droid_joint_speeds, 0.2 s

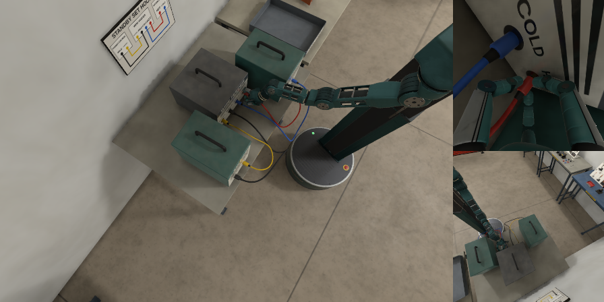R joints 60 42 44 17 -61 54, 386 -588 868, 2 -76 -66, -66 -50 56, 21, tips 0 -20 151, 14 8 151, -17 10 152. Torso joints 704. Base. Camera 909 -59 2102, -16 -24 -96, -79 61 -3

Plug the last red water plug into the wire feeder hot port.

[0.06, -0.41, 0.57, 0.14, 0.02, -0.36, 0.83, 0.000, -0.008, 0.001, 0.007, 0.006, 0.000, -0.012, 0.004, 0.000, 0.000, 0.000, 0.000, 0.00]
